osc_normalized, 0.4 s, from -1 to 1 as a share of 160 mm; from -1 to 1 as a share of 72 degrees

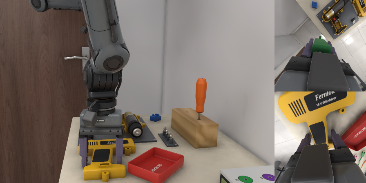R 152 -290 11, 0 0 -100, 99 -13 0, 72. L 197 172 240, 20 -26 -95, -76 -65 1, 46. Base. Camera 126 -878 297, 18 96 -19, 98 -18 2

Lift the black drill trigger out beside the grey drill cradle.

[-0.002, 0.003, 0.164, 0.000, 0.000, 0.000, -0.53, 0.000, 0.000, 0.000, 0.000, 0.000, 0.000, 0.22, 0.000, 0.000, 0.000]
